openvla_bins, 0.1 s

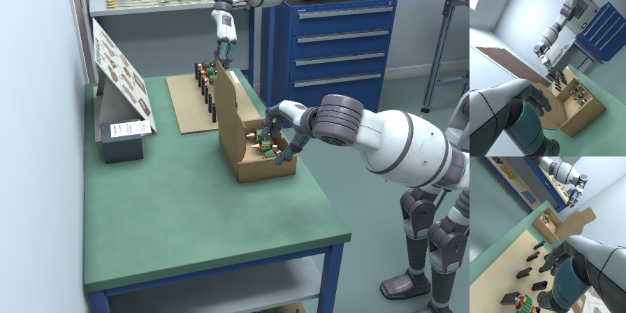R -55 -325 1658, -30 83 47, 22 54 -82, 44, tips 21 26 153, 34 90 155, 9 90 155. L 99 -29 1149, -42 59 69, 24 80 -55, 62, tips 21 -17 153, 34 -99 154, 9 -99 154. Base. Camera 1656, 0 -84 -55

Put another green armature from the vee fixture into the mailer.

125 124 135 127 127 129 94 128 128 128 128 128 128 128 128 128 128 128 128 128 128 128 134 128 128 128 128 128 128 128 128 128 128 128 128
